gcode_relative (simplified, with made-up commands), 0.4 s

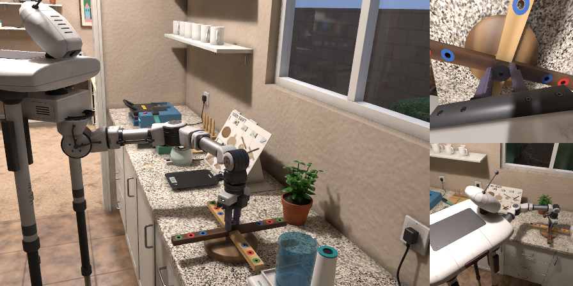R 853 -103 972, 0 0 -100, 46 89 0, 31. Base. Camera 1038 -1189 1626, -22 92 -33, 97 24 4

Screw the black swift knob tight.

G91 G1 X0.0 Y0.0 Z0.0 A0.0 B0.0 C-0.3 S43.1
